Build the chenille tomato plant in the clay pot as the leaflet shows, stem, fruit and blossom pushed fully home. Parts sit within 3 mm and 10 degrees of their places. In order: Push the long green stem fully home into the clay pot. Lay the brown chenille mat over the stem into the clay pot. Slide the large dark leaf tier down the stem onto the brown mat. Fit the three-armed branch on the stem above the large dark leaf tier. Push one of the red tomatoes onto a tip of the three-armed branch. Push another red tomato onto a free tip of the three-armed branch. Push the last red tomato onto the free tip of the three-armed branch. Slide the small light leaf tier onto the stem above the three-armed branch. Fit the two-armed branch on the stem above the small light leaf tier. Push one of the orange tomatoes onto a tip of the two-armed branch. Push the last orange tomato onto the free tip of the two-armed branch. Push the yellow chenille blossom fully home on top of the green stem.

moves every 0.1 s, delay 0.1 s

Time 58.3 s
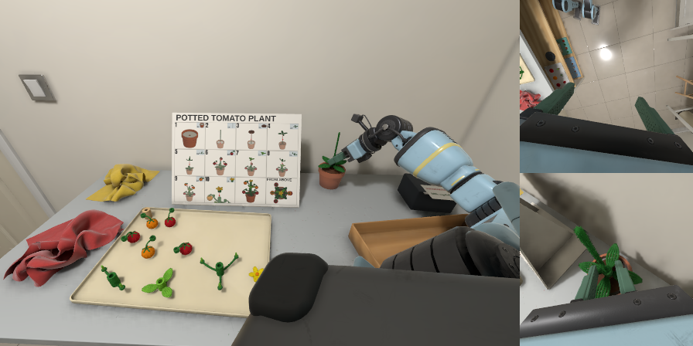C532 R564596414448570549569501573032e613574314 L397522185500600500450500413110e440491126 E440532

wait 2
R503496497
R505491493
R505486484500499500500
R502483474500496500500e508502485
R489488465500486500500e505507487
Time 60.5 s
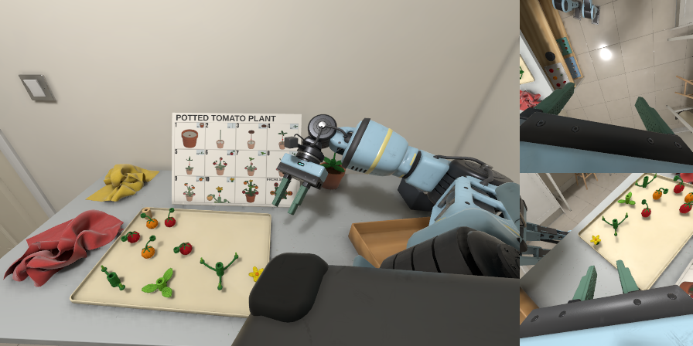C532 R511593343456570444421500561038e602567330 L397522185500600500450500413110e440491126 E440532

R459507468500470500500
R458507469500469500500
R457508471500469500500
R458509473500471500500
R462511475500477501500e432480514
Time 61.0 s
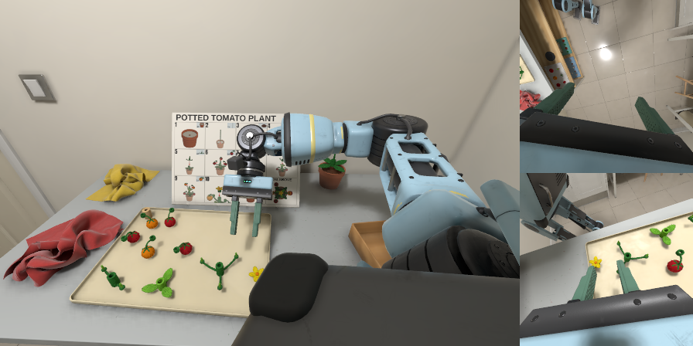C532 R488598326495571429400501508038e571550350 L397522185500600500450500413110e440491126 E440532

R469512479500484501500e445487507
R481513487500492500500e467496503
R492512495e487499500
R498508500e497500500
Re501500500
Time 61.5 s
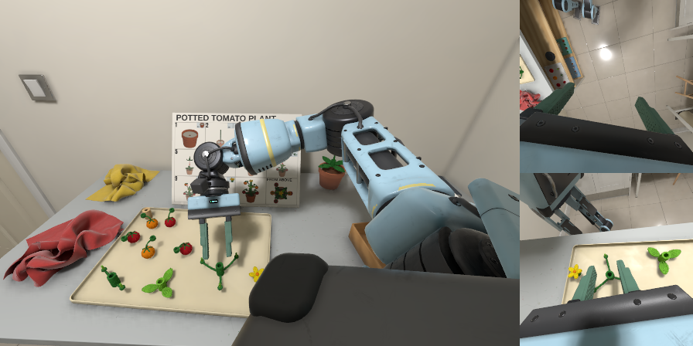C532 R477604318509570430401501488038e547544354 L397522185500600500450500413110e440490126 E440532

R500499500
hold
hold
R500504500
R500509500500500500496
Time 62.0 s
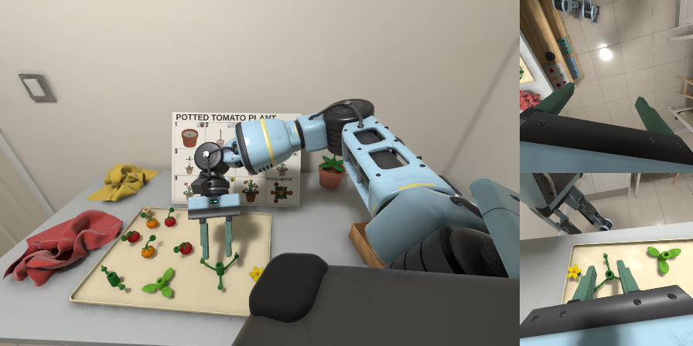C532 R477604318509570430401500488038e547544354 L397522185500600500450500413110e440491126 E440532

R500516500
R500520500500500500495
R500518500
R500512500
R500506500
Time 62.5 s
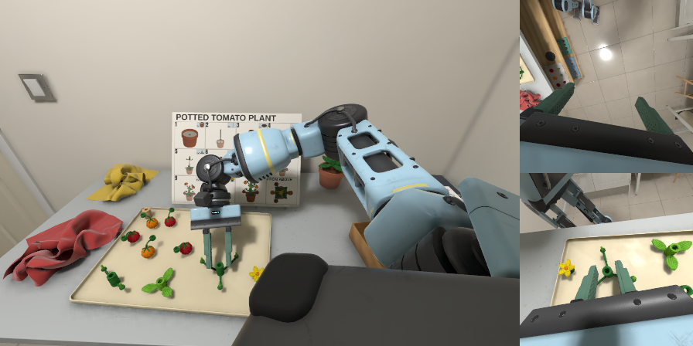C532 R477613318509570429401500488032e545547354 L397522185500600500450500413110e440491126 E440532

hold
hold
R500500500500500500482
hold
hold
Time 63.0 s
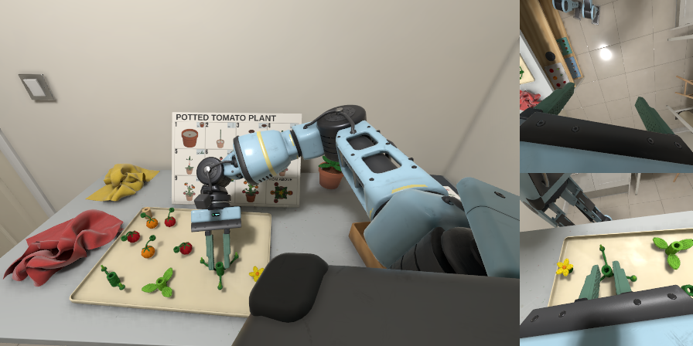C532 R477614318509570429401500488018e545548354 L397522185500600500450500413110e440491126 E440532

R500500500500500500493
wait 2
R500494500
R502488501
R507480508500503500500
R514475515500507500500
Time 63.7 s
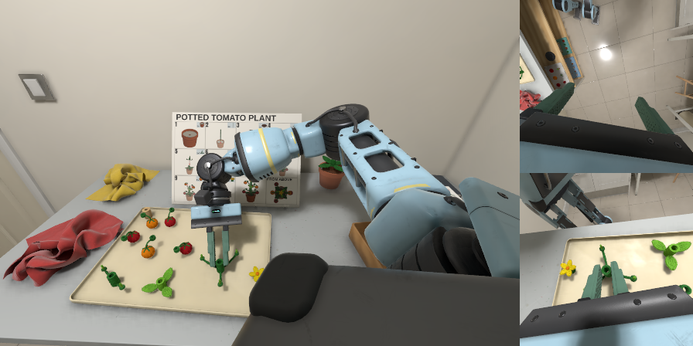C532 R478610319508570430401500489017e546547354 L397522185500600500450500413110e440491126 E440532

R522473523500514500500
R529474530500520500500
R531475533500523500500
R531475533499524500500
R530475533500524500500
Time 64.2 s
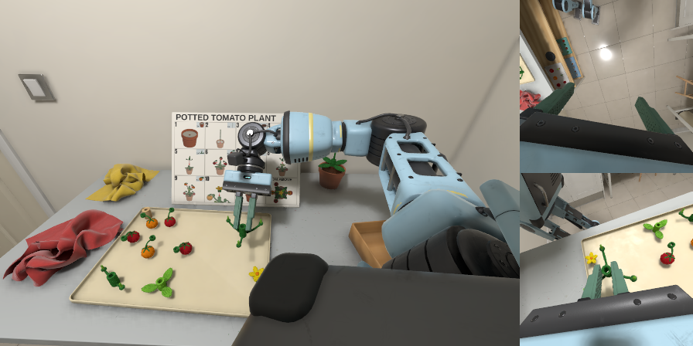C532 R491596334484570431402500522017e571550350 L397522185500600500450500413110e440491126 E440532

R530475533500524500500
R530475533500524500500
R531475533500524500500
R531475533500523499500
R530475533500523499500
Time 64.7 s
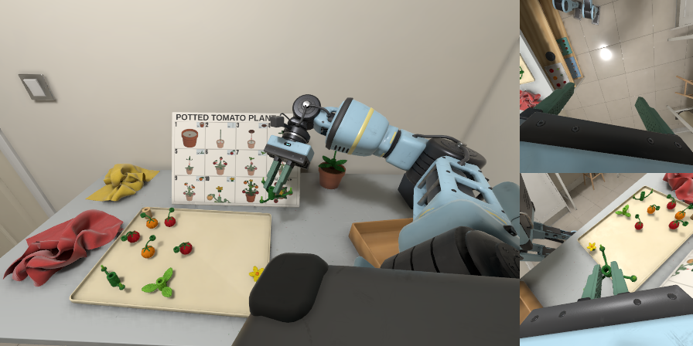C532 R508582352455570445422499563017e593560339 L397522185500600500450500413110e440491126 E440532

R530476534500524500500
R531477535500524500500
R532478535500524500500
R532478535500524500500e513496488
R532479535500524500500e510495491
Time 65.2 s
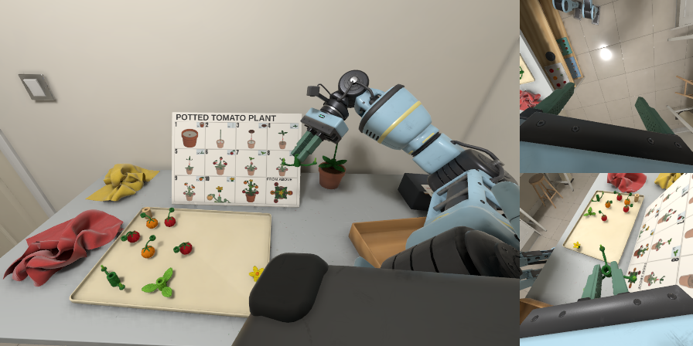C532 R525569371435570469457500590017e601563332 L397522185500600500450500413110e440491126 E440532

R532480535500524500500e506496495
R533481536500524500500e504498496
R534483537501524500500e503498497
R534486538501524500500e502497498
R534487538500525500500e500496501
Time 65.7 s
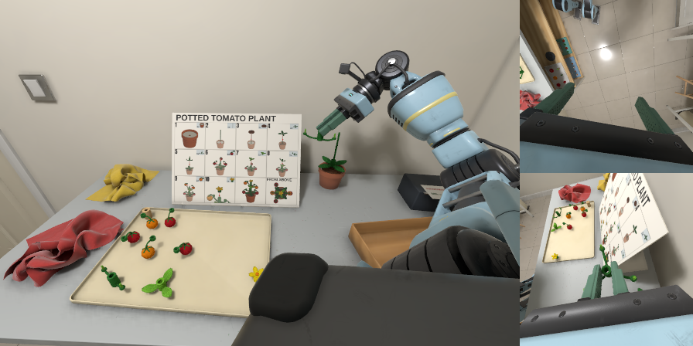C532 R543559391428570501501500600017e605561328 L397522185500600500450500413110e440491126 E440532

R535489538500525499500e499496501
R535493538501524499500
R530499534501520500500
R525505528500515500500
R515509517500508499500
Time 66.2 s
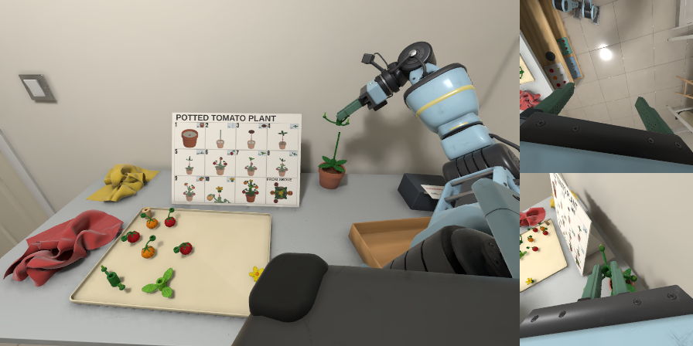C532 R561555410435570529541501591017e604559329 L397522185500600500450500413110e440491126 E440532

R505511507
R501508502
R499503500501500500500
hold
hold
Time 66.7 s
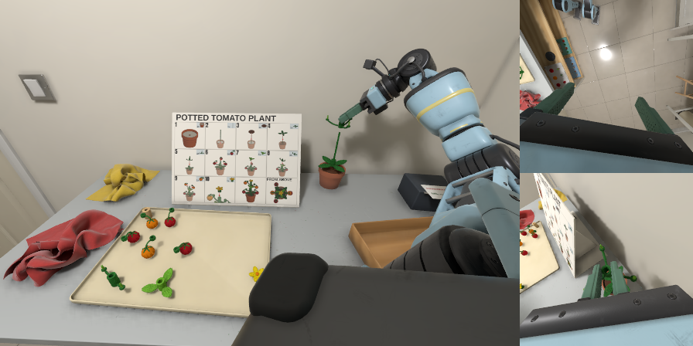C532 R564559413436570533546500589017e605559328 L397522185500600500450500413110e440491126 E440532

R500505500
R500510500
R500512500e502506497
R500513500e502508496
R500517500
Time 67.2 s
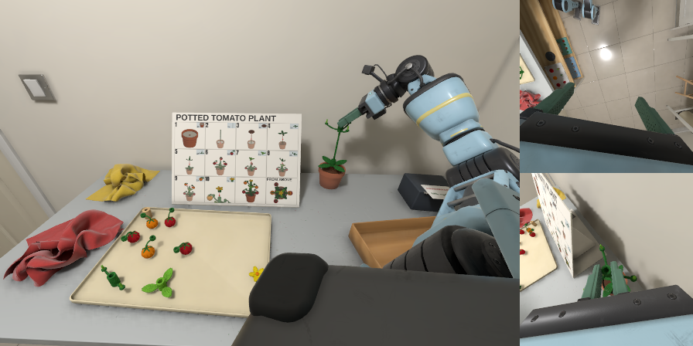C532 R564563413436570533546500589017e606560327 L397522185500600500450500413110e440491126 E440532

R500522500
R500530500
R500537500
R500539500e505513491
R500534500e503514492
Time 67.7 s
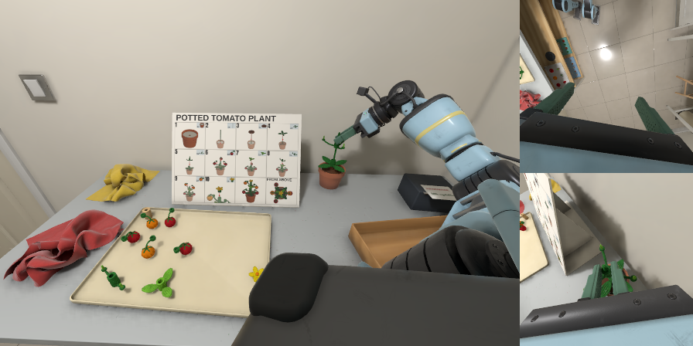C532 R564579413437570533546500589017e609564323 L397522185500600500450500413110e440491126 E440532

R501524500e502510494
R500515499
R500507499
R500502500
hold
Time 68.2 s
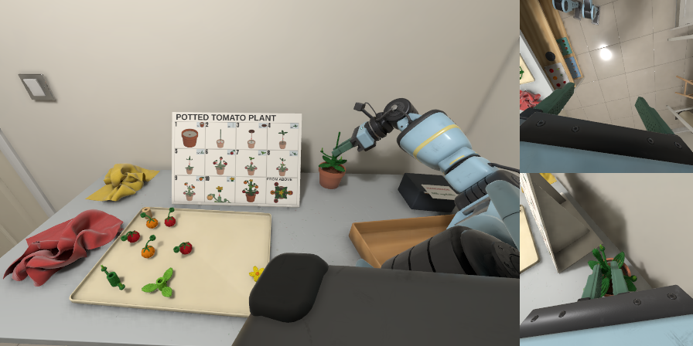C532 R564588413437570533546500589017e610568321 L397522185500600500450500413110e440491126 E440532

hold
R500500500500500500515
hold
hold
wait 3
R504495498
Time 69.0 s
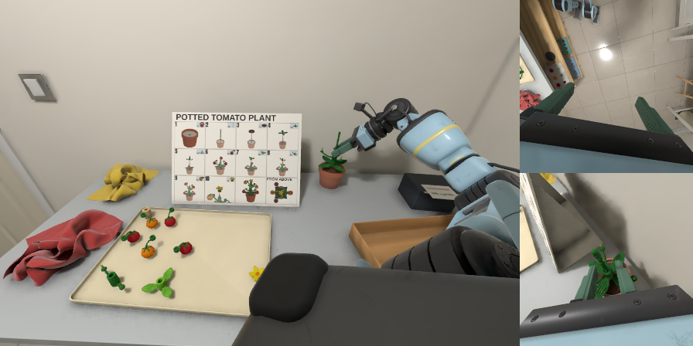C532 R564588413437570533546500589032e610568321 L397522185500600500450500413110e440491126 E440532

R508490495
R511484485499498500500
R510481474499496499500
R501483462498491496500e510500485
R489488454497486493500e508500487
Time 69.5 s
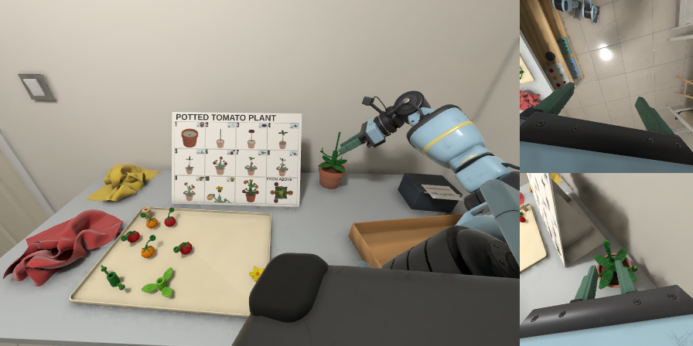C532 R568581407436571531543500590032e613567317 L397522185500600500450500413110e440491126 E440532

R475493454497483492500e505497493
R465496460497482492500e501495500
R455499469498482492500e494493512
R449501478499482492500e489489520
R447503481499482492500e484487526
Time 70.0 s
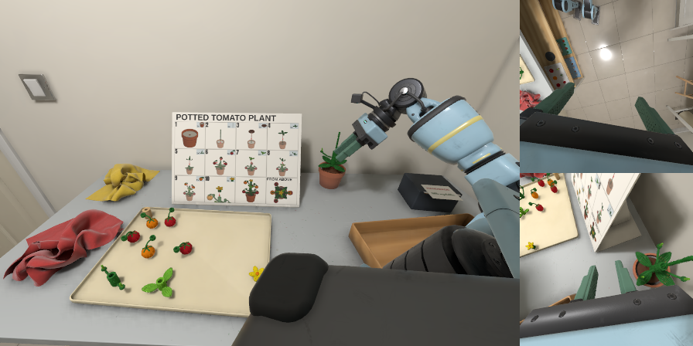C532 R554578385441580509515500599032e614566315 L397522185500600500450500413110e440491126 E440532

R448504482499482492500e481487528
R448505482500482492500e478489528
R448506482501483492500e475489529
R448506482502483492500
R449508482502483492500
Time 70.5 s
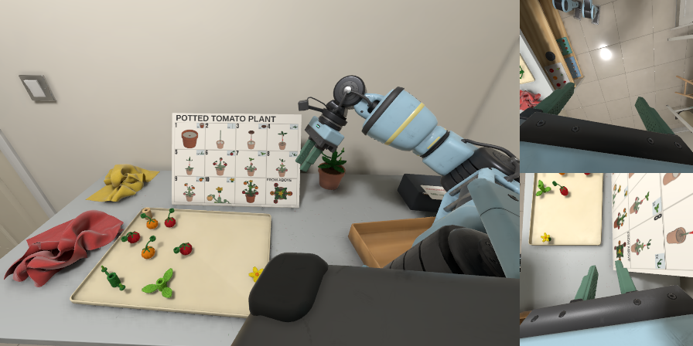C532 R525581375454588492482500598032e603560330 L397522185500600500450500413110e440491126 E440532

R449506483502483493500
R449508483503483493500
R449508483504483493500
R449508483504483493500
R449508483504483493500
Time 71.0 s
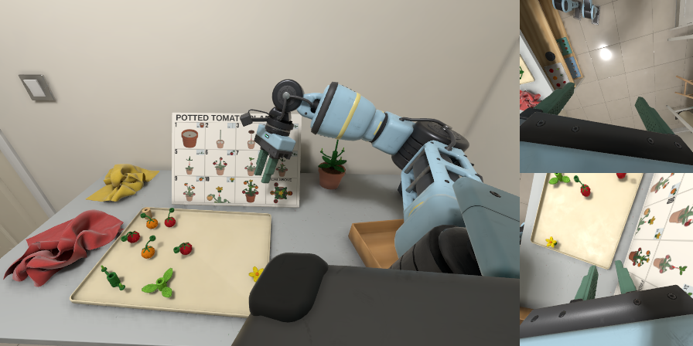C532 R497585365472595484452500587032e582552345 L397522185500600500450500413110e440491126 E440532

R450509483505483494500
R450510483506483494500e446490513 Le501500500
R449510483506483495500
R449508483506483495500
R449510483507483495500
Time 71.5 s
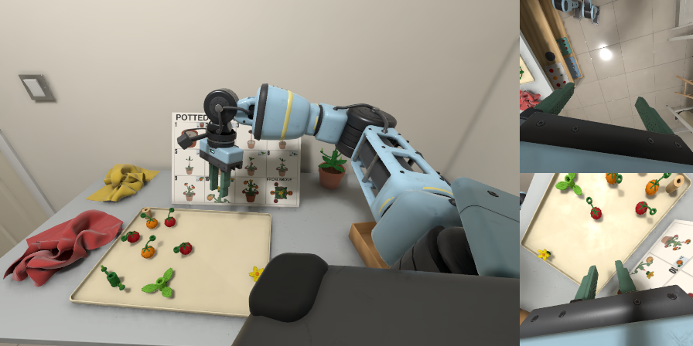C532 R470590355488598487426500567032e552547354 L397522185500600500450500413110e440491126 E440532

R449510483507483496500
R449510483507483496500
R449510484508483497500
R449510484508483498500e444494482
R449510484508483498500e447497478
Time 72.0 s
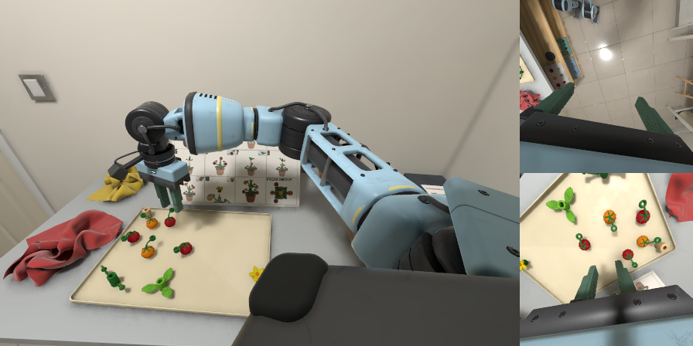C532 R445595347499600497410500543032e520545350 L397522185500600500450500413110e440491126 E440532

R450509484508484498500e449501474
R455511485506487499500e455503474
R461512488505491500500
R477516494
R489512498501499501500
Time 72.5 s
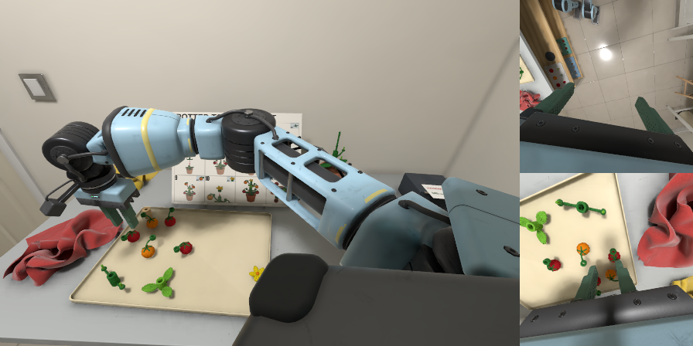C532 R417601337502599511401500515032e494545337 L397521185500600500450500413110e440490126 E440532

R498508501
hold
R500500500
hold
R500500500
R500503500
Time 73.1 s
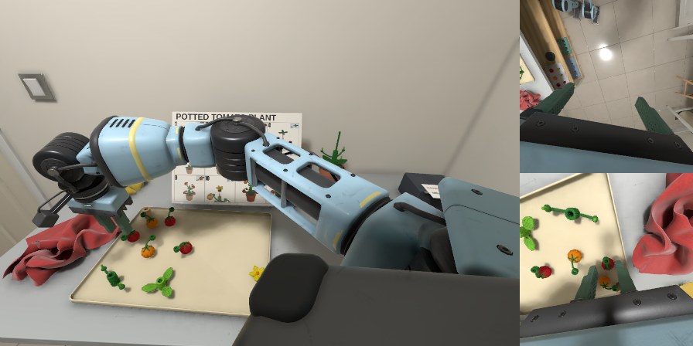C532 R414605337501599511401500514032e491547335 L397521185500600500450500413110e440490126 E440532

R500506500500500500497
R500512500
R500515500
R500513500
R500509500
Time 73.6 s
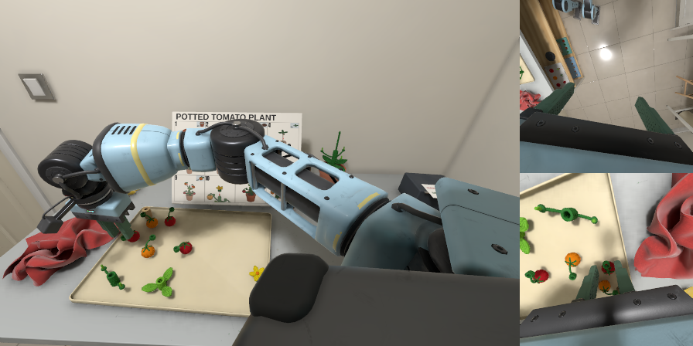C532 R415609337501599511401500514029e491549335 L397521185500600500450500413110e440490126 E440532

hold
hold
hold
R500500500500500500471
hold
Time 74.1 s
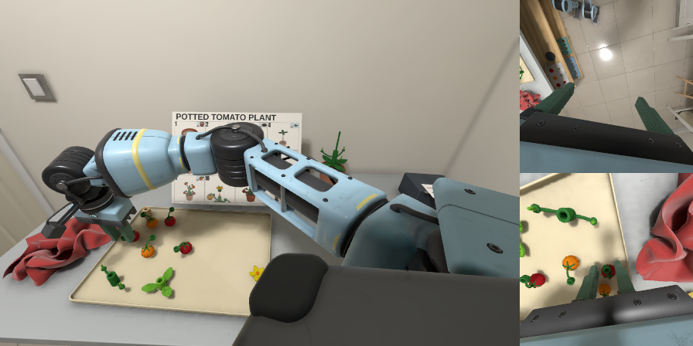C532 R414612336501599511401500514029e491550335 L397521185500600500450500413110e440490126 E440532

hold
hold
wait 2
R500494500
R503487501
R514482504500501500500
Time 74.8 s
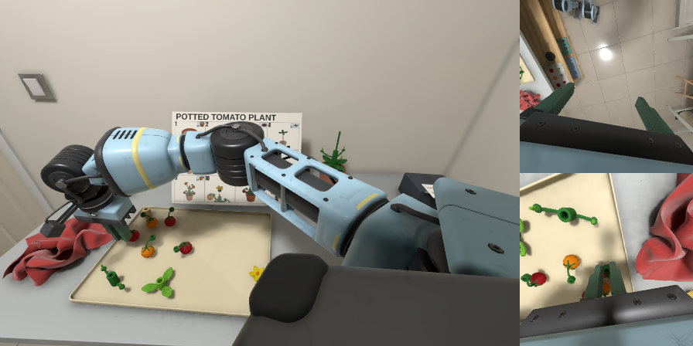C532 R415610336501599511401500514013e491550335 L397521185500600500450500413110e440490126 E440532

R527481507500502500500
R539483511500504500500
R547486513500506500500
R551488514500506499500
R552488514499506499500
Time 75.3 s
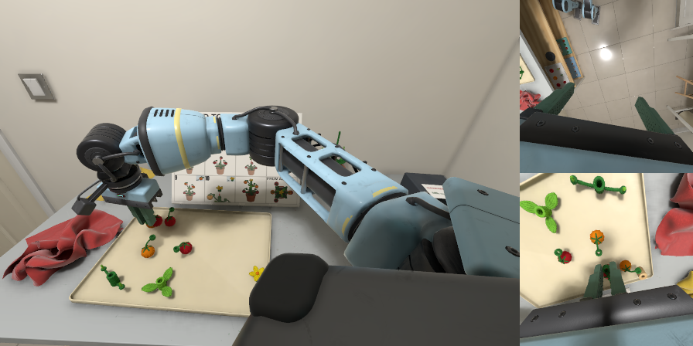C532 R433601342501599512402499521013e507545345 L397521185500600500450500413110e440490126 E440532

R552488514499507499500
R551488514500507499500
R551488513500506499500e550496509
R551488513499506500500e550497506
R551488514499506500500
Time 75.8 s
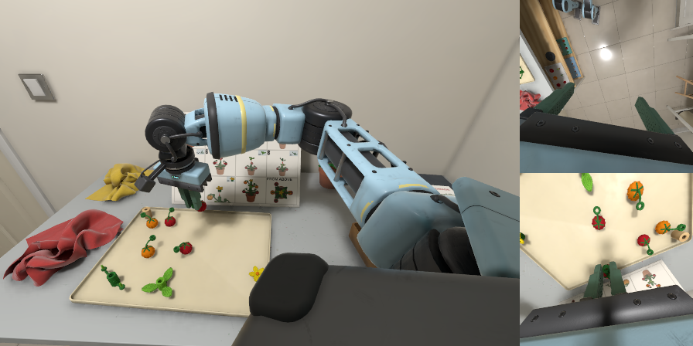C532 R461595349503599512405499532013e533544353 L397522185500600500450500413110e440491126 E440532

R552488514500506499500
R551488514500506499500
R551488514500507499500
R551488515500507499500
R550488515500506500500
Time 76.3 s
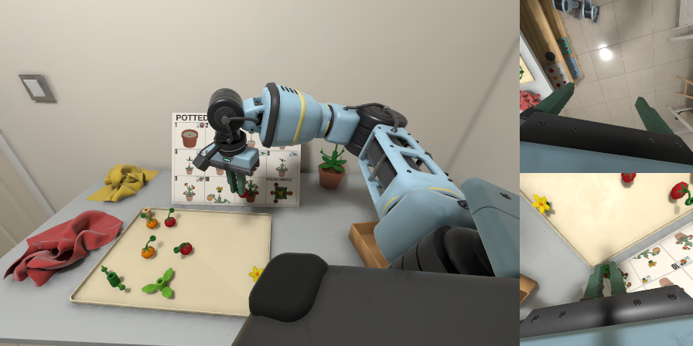C532 R488589357504599511410499543013e560546353 L397522185500600500450500413110e440491126 E440532

R550489515500506500500
R551489516500506499500
R550490516500506499500
R550490517500506500500
R550490518500507500500e529513482
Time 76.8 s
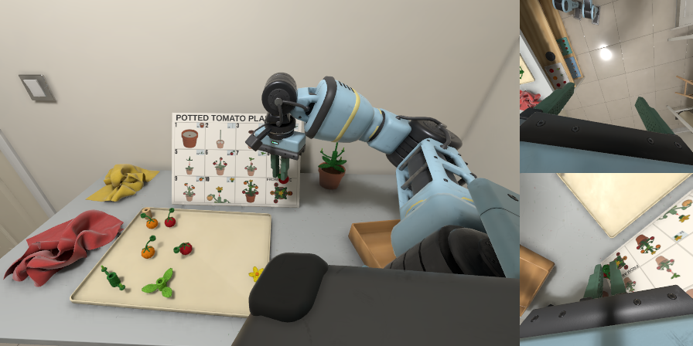C532 R516583366505599510415499553013e583552345 L397522185500600500450500413110e440491126 E440532

R550491518499507499500e526511483
R549491519500506499500e525505483
R549492520500506499500e525497481 Le500498499
R549494521500506499500e523495481 Le500501500
R549494522500506500500e520491481
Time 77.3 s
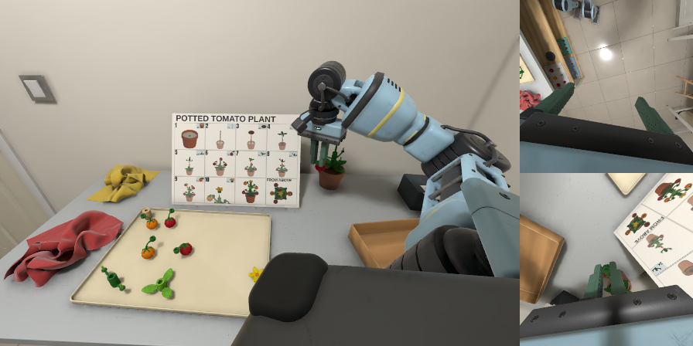C532 R542578377507599509422500563013e598556335 L397522185500600500450500413110e440491126 E440532

R548493523500506500500e518485482
R548494524500507500500e515481484
R547495526501507500500e511478487
R546497527501506499500e507475489
R543499531501506499500e500475496
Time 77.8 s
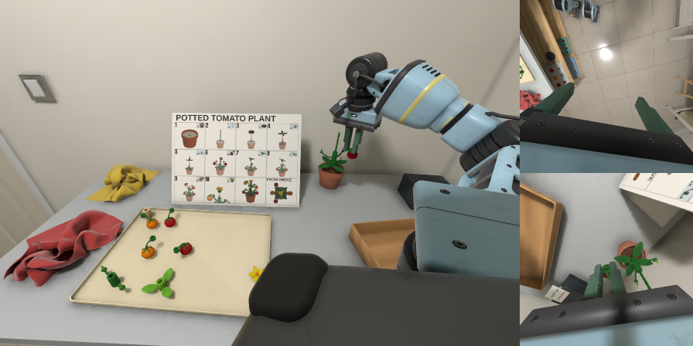C532 R569575390507599508430499572013e606547327 L397522185500600500450500413110e440491126 E440532

R536500536501506500500e491479506
R517504544501506500500e477492522
R497508548501506499500
R484513544501505499500
R481516535501504499500
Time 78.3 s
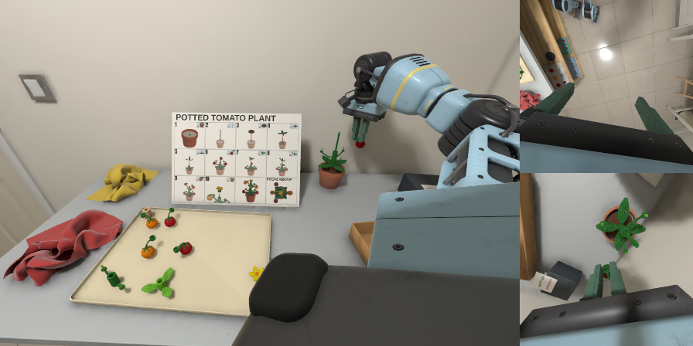C532 R580575409508599507438499578013e598540334 L397522185500600500450500413110e440491126 E440532

R486516521
R492514509500501500500
R497508503
hold
hold
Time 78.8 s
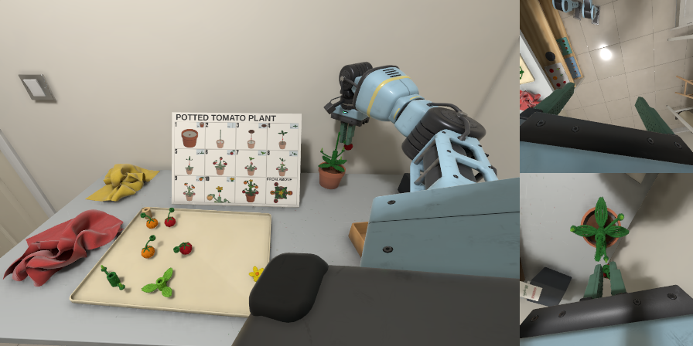C532 R574583420509599507441499581013e587546342 L397522185500600500450500413110e440491126 E440532

hold
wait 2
R499504500
R499508500
R500510500
R500510499
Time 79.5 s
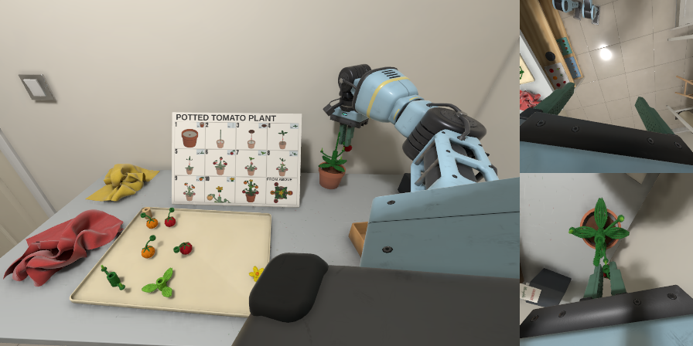C532 R574584420509599507441499581013e588546342 L397522185500600500450500413110e440491126 E440532

R500510500
R500509500
R500508500
R500507500
R499508500
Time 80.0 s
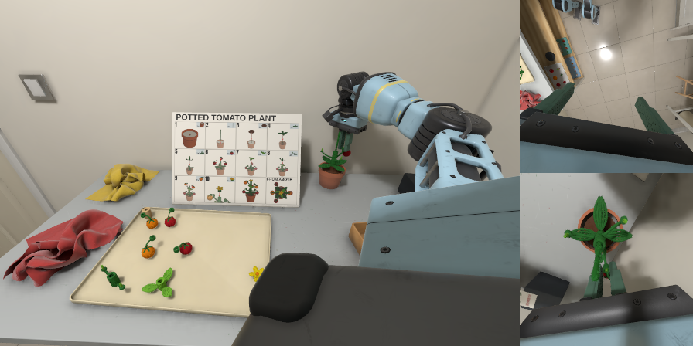C532 R574589419509599508441499581013e589545341 L397522185500600500450500413110e440491126 E440532

R499509500
R499508500
hold
R498508501499499500500
hold
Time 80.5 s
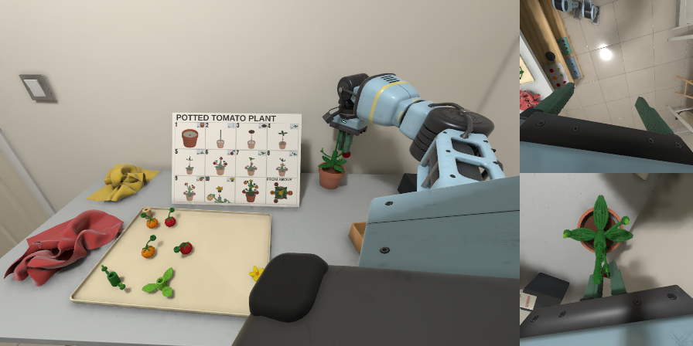C532 R574590420509599508442498581013e590545341 L397522185500600500450500413110e440491126 E440532

R498507500
R499501500
R499495500
R499495500
R499496500
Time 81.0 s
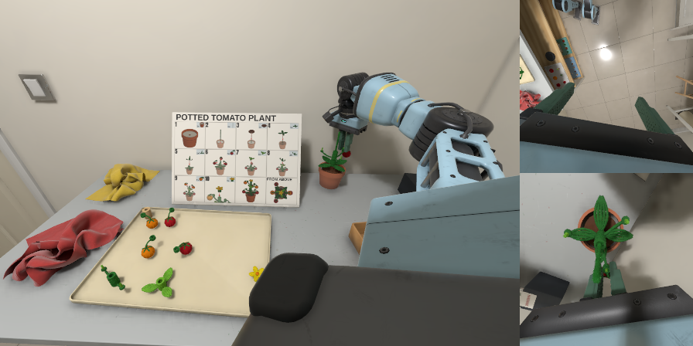C532 R574589419509599507441499581013e589545341 L397522185500600500450500413110e440491126 E440532

hold
hold
R499501500
R499503500500500500511
hold
hold
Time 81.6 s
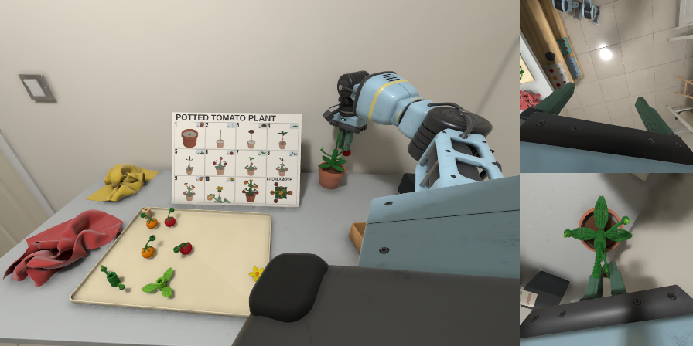C532 R574588419509599507441499581017e589545341 L397522185500600500450500413110e440491126 E440532

hold
hold
hold
R500494499
R500488497
R506484487500499500500
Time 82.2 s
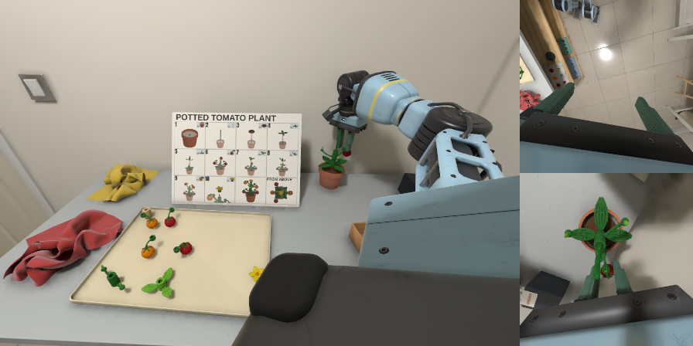C532 R574587419509599507441499581024e589545341 L397522185500600500450500413110e440490126 E440532

R511482476501498500500e526487480
R512485462501497500500
R505493453500496501500
R488500454499496500500
R471503460499496500503
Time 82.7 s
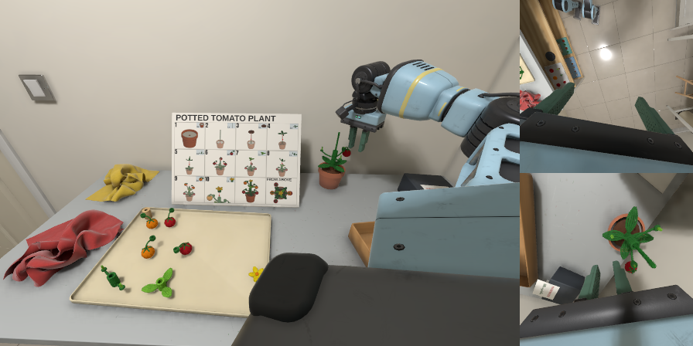C532 R577581402509599509437498578024e603538329 L397522185500600500450500413110e440491126 E440532

R459506467499496500500e505500494
R454508472499496501500e498505504
R452508475499496501500
R452508475499495501500
R452508475499495500500
